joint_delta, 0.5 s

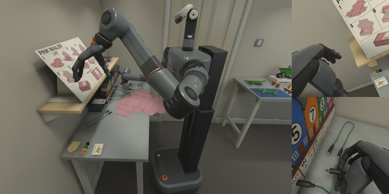R joints 7 29 21 69 -5 -68 100, 466 -687 37, 40 -1 -92, -36 -92 -15, 0, tips 16 33 107, 25 54 109, 6 45 64, -14 43 57. L joints 62 72 -22 117 74 -101 50, 556 240 523, 0 0 -100, -100 0 0, 96, tips 17 13 122, 29 -106 123, 6 -107 125, -18 -107 121. Torso joints 735. Base. Camera 428 817 743, -13 -85 -51, -99 15 0

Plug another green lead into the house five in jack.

R545515486422503532502500t502505498i500495497m500500499r500500501 B500500500
